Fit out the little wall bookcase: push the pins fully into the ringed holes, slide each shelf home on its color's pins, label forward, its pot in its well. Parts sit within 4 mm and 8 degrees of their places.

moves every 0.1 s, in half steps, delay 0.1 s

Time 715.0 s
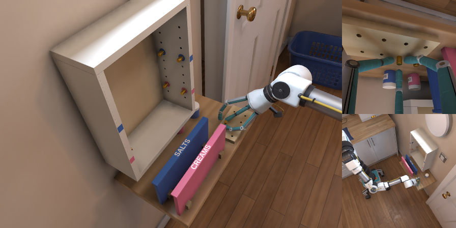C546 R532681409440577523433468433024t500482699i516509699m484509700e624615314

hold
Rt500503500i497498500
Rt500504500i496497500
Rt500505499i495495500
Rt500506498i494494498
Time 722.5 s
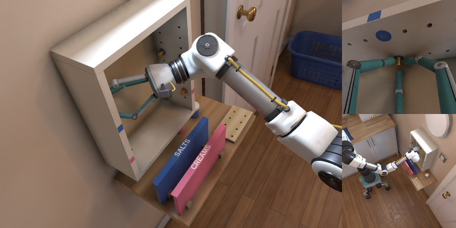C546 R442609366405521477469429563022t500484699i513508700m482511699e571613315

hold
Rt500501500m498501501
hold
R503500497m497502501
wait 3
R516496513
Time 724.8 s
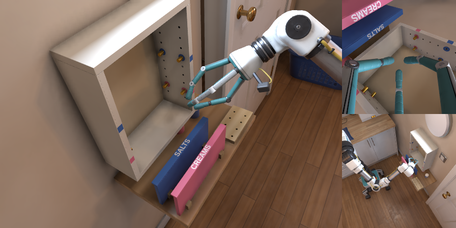C546 R504624378420559487441420502024t500482699i516509700m484509700e617612320

R602556574552486476500e554476503
R598566569555484476500
R581582561557484475500
R562602551559484475500
R535620535557484475500
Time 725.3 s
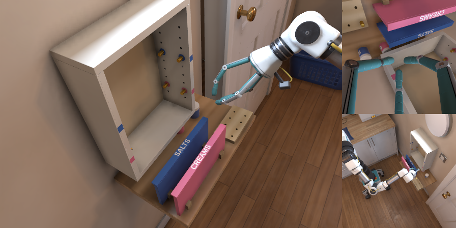C546 R524639394431572504431436467024t500482699i516509700m484509700e628607320

R513630524555486476500
R497632511550488479500
R490630504542490483500e482544459
R492616500530492487500e477542463
R493602499518496493500
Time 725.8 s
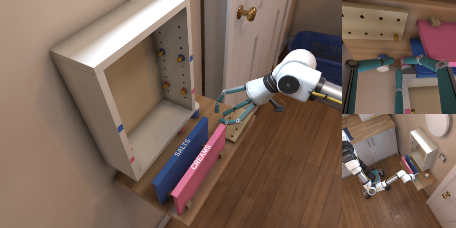C546 R527666401441577524428462442024t500482699i516509700m484509700e630613314

R496582499510498496500
R497564497
R500538497
R500516497
hold
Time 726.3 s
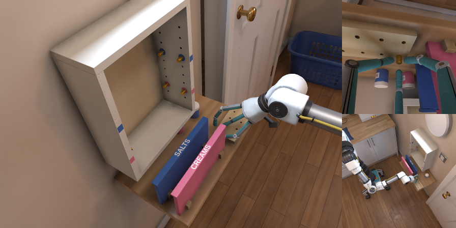C546 R526681401442577528428468439024t500482699i516510700m484509699e626618309

hold
hold
Rt500508500i494496500
hold
hold
Ri497498499
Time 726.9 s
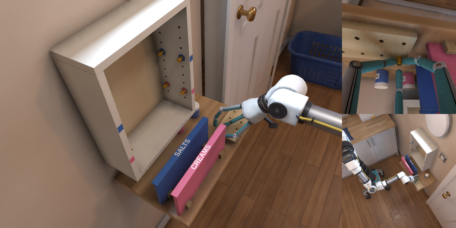C546 R526681401442577528428468439017t500488699i512507700m484509699e626618309

Rt500503500i495496498
Rt500504500i493495498
Rt500505500i492493498
Rt500505499i492492497
Rt500506498i492491496
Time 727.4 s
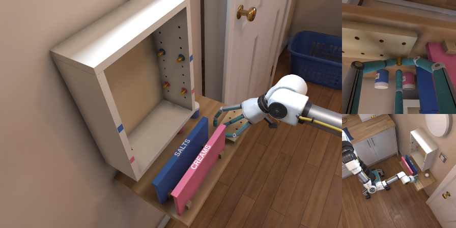C546 R526681401442577528428468439015t500488701i510507700m484509699e626618309

hold
hold
R500486497
R500474497
R500460497
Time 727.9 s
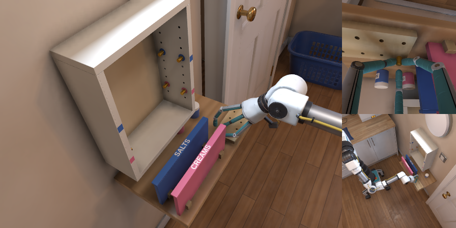C546 R526680401442577528428468439015t500488700i509506700m484509699e626618309

R501448496496502501500
R504430496489504506500
R508410494480506508500
R511386494472508511500e517464534
R511368492465508516500e513460538
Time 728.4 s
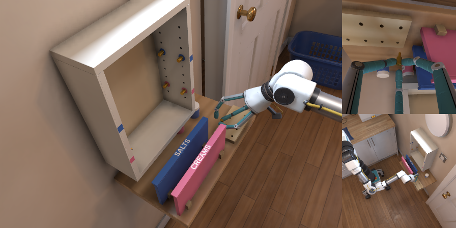C546 R527668400441577524427462443015t500488700i509506700m484509699e629615312

R503358483459510518500
R489358475452512520500
R467366459448512521500
R445380448446514523500
R424400435446514523500
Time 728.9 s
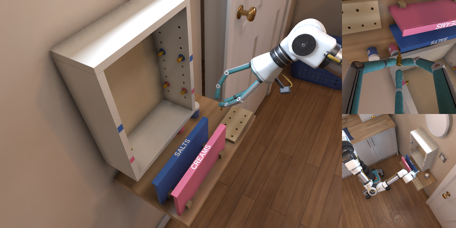C546 R524641395432573506430438465015t500488700i509506700m484509699e630608319

R411418428446514523500
R401430424446514523500
R395436421446514523500
R394440419449514523500
R393442418449514523500e429534483
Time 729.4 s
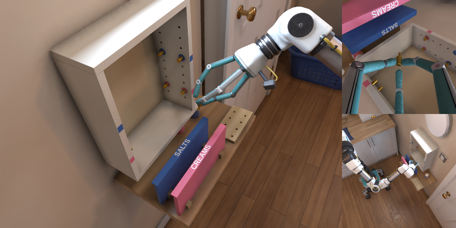C546 R505624380422561488439421499015t500488700i509506700m484509699e620610321

R393444418449514523500e426536477
R391444422448514524500e422536473
R384450435446514523500e417532473
R378458452446514523500
R378472474450512521500
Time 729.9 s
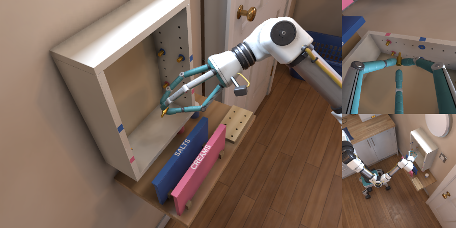C546 R482612364412542478453419535015t500488700i509506700m484509699e605617317

R387484494458512520500
R409494494465510516500
R434498487475508511500
R460498483484506507500
R482498487
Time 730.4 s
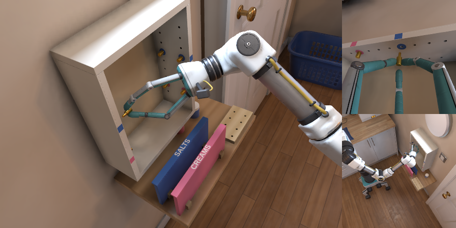C546 R462609361406525475465427559015t500488700i509506700m484509699e588619313

hold
hold
hold
R499496493
R494498489
R493498484
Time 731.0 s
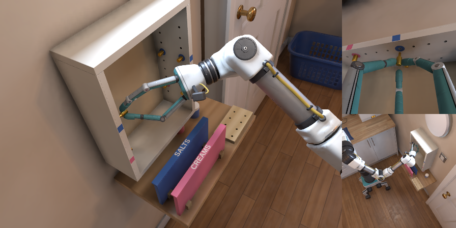C546 R460609360406523475466428561015t500488700i509506700m484509699e586620312

R490498484
R492498486
R493498487
R494498489
R496496490
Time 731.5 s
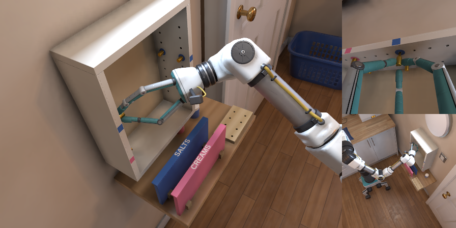C546 R458609358406523475466428561015t500488700i509506700m484509699e586621311

hold
hold
hold
R497496494501498499500
R494494492506498497500
R492494489
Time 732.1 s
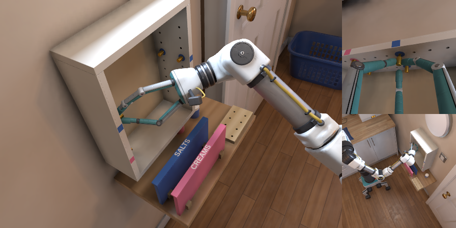C546 R458609357406524475466428560015t500488700i509506700m484509699e585621310

R493496487
R493496487
R494498489
hold
hold
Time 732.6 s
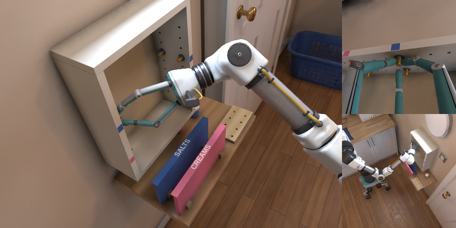C546 R456609356406525475465427559015t500488700i509506700m484509699e585621310

Rt500501499i501499500
R500498497t500500499i500499500
Rt500499500i500499500
Ri501500500m499501500
Rt500498501m498501500
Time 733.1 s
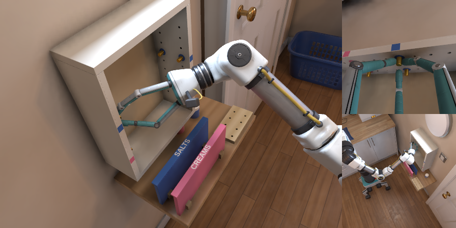C546 R456609356406525475465427559017t500487700i510507700m484509700e585621310

Rt500498500i502501500m497502500
Rt500494500i506503500m496502500
Rt500495499i505502499m498501500
Rt500497499m500499500
Rm502499500
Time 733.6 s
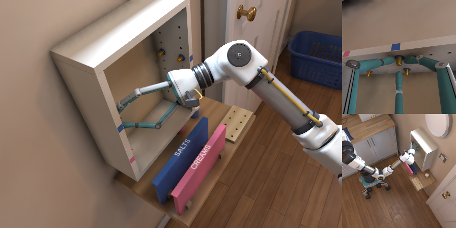C546 R456609356406525475465427559028t500481700i515510699m480512700e585621310

R510496504500500497500t500495500i505502500m497502500
R527496521501500496500t500491500i509504500m493504500
R551494520503502483500m495503500
R576496503506504466500
R593500480510506448500e565480534
R602514469513508436500
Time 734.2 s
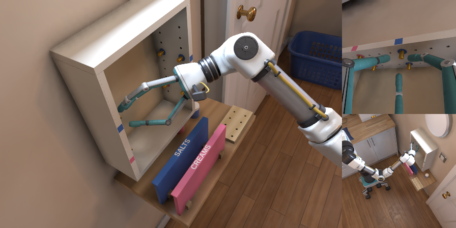C546 R463609359408533476460429558043t500472700i524514699m475514700e589619313

R600532470514508429500
R595552482513510425500
R591570492514510424500
R586582499514510424500
R581592501514510424500
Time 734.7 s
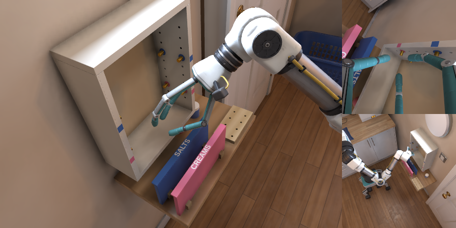C546 R484620355433573486434450556044t500472700i525514699m475514700e600612322

R572596501513508425500e489458537
R558596501511508429500e486448542
R541594501511508435500e480442545
R527584501511508446500e475444542
R514572500509506458500e466460528
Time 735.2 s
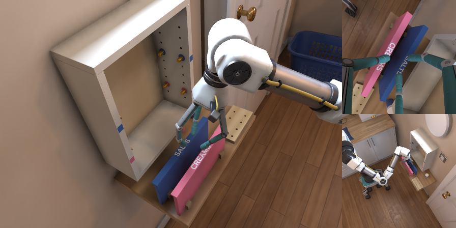C546 R501641357477597497420482557044t500472700i525514699m475514700e598603330

R507550499506504472500
hold
hold
R500500497501500499500
R500498497
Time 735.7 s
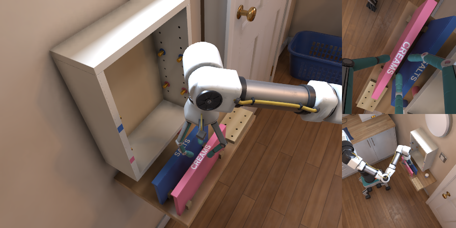C546 R504651357497600502419497559044t500472700i525514699m475514700e593599333

hold
R499500496
R499518496
R499536499
R499556499
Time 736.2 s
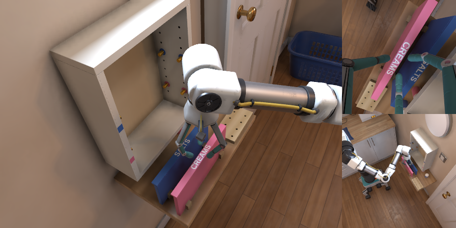C546 R504653357497600502419496559044t500472700i525514699m475514700e593599333

R499562499
R499566499
R499564499
R499556499
R499544499
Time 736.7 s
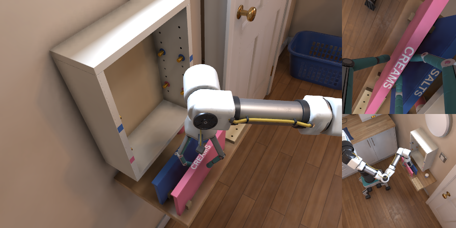C546 R504666358497600502419497559044t500472700i525514699m475514700e593603330

R500528497
hold
hold
R500498497
hold
hold
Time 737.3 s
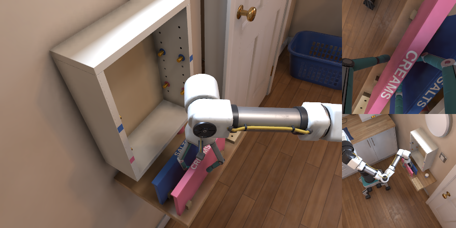C546 R504671358497600502419496559044t500472700i525514699m475514700e593604329

R500498497t500505500i496498500m505497500
hold
R500500497t500505500i496498500m505497500
Rt500505500i496498500m505497500
Rt500505500i496498500m505497500
Rt500505500i496498500m505497500
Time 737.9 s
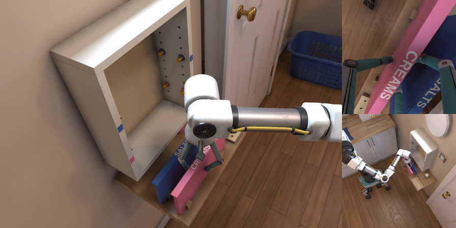C546 R504672358497600502419496559029t500479700i519511699m483510700e593604328

Rt500505500i496498500m505497500
Rt500500499i496498500m505497500
Rt500499500m505497500
Ri497498500m505497500
Ri497498500m505497500
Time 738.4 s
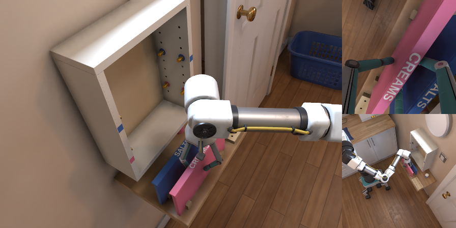C546 R504672358497600502419496559017t500482699i513508699m490506700e593604328

Ri497498501m505497500
Ri496498501m505497500
Ri496498500
Ri495497499
Ri495497499m502498499
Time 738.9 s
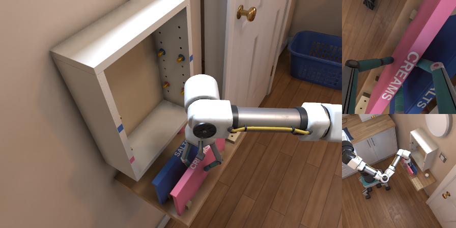C546 R504672358497600502419496559010t500481700i508505700m496503700e593604328

Ri495497500
Ri499499500
Rt500514496i486492493m517490492
Rt500526490i471484483m531482482
Rt500534485i461478475m541476473
hold
Ri463478476
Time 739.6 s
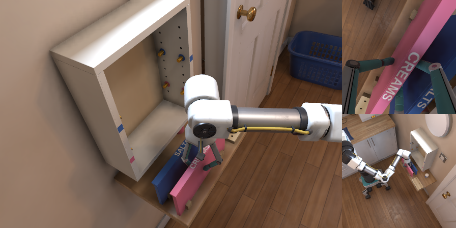C546 R504672358497600502419497559004t500484698i504503699m497503700e593605328

hold
hold
hold
R500494497
R500492497
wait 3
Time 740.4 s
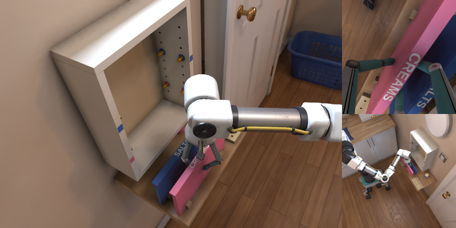C546 R504671358497600502419496559004t500485698i504503699m497503700e593604328

hold
R500474497
R500452497
R503430497503500503500
R508422494507500507500
R516422490518500521500
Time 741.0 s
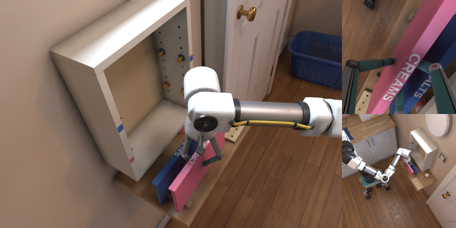C546 R504665358496600503419495559004t500485698i504503699m497503700e594603330

R524426484527500535500
R531436480535500547500t500530487
R531442477541502552500
R527450479544502555500
R521456482542500557500e647494455
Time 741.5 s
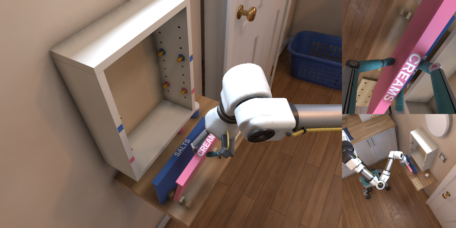C546 R507651357470592524426462555004t500485698i504503699m497503700e614603329

R517460486544500558500e636498444
R511464489544500558500e620508431
R506468492545500557500
R501470496545500557500
R497476500545500557500
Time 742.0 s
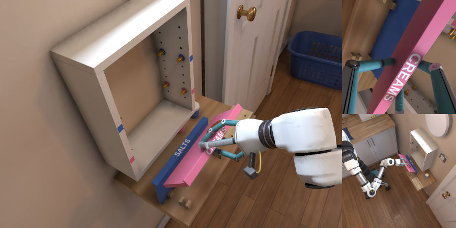C546 R507642357438563548450422538004t500484698i504503699m497503700e640605317

R494480503545500557500
R493486504541502550500
R493490504537502542500e468604318
R492492506533502538500e429602308
R487496507528500534500
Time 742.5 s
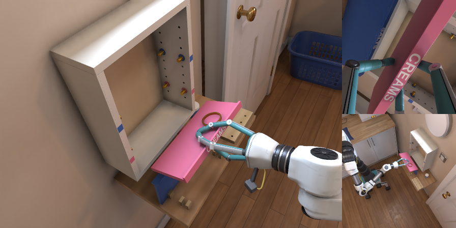C546 R505636359423522561483402514003t500484698i504503699m498503700e645623286

R484500507525500528500
R482504507523500525500
R476502510520500523500e313540353
R473500513518500524500e332518405
R477496511513502518500
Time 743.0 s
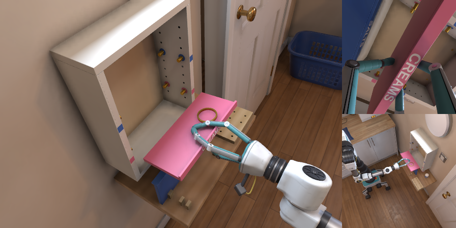C546 R501635362422497562502400498003t500484698i504503699m498503700e616639248

R487496507508502511500
hold
hold
R499494499
hold
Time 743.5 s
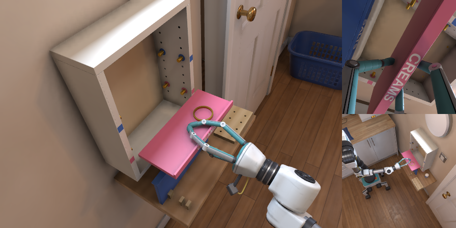C546 R499635364422489562509401493003t500484698i504503699m498503700e601639241

R496494499499500501500
R490496504497500503500
R484496507496502504500
R482496510
R482496507
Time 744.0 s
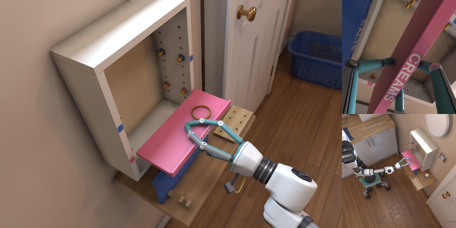C546 R497634365423489563510401495003t500484698i504503699m498503700e600640242

R484496504
R486496500
R487496499
R487496499
R487496504500498500500
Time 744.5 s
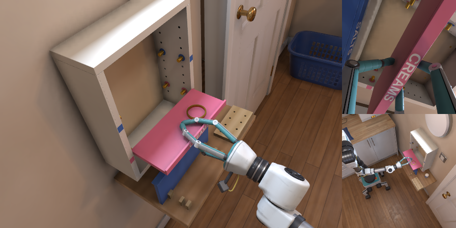C546 R494634366423489563510401495003t500484698i504503699m497503700e597640243

R486496508
R483496514501496501500
R482496518501494501500
R479496521500494500500
R480494517500494500500
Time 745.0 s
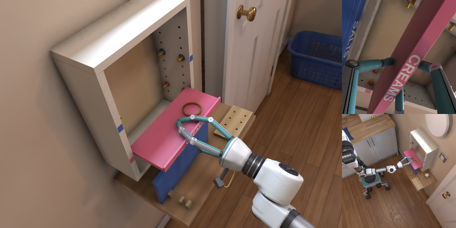C546 R491634369422488561511401495003t500484698i504503699m497503700e595640247

R486494511
hold
hold
R499496496
hold
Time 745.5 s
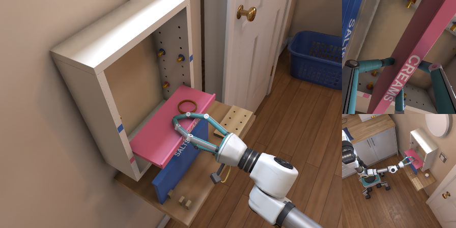C546 R489634371421489560511401495003t500484698i504503699m497503700e596640252

hold
hold
hold
R500498497
hold
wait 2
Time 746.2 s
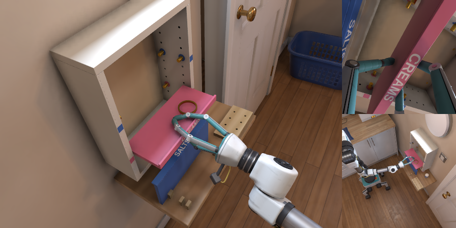C546 R489635371421489560511401495003t500484698i504503699m497503700e595640252

R483498508
R466498523
R448498535
R439498541
R438496542
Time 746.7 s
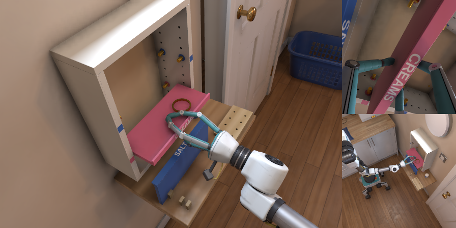C546 R483635375421488560511401495003t500484698i504503699m497503700e591640255

R439496541
R448500535
R456502527
R469504520
R476504513
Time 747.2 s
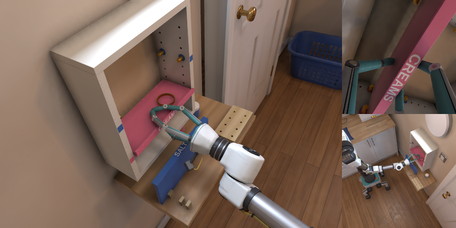C546 R473636383421488560511401495003t500484698i504503699m497503700e579638263

hold
hold
R497498497
hold
hold
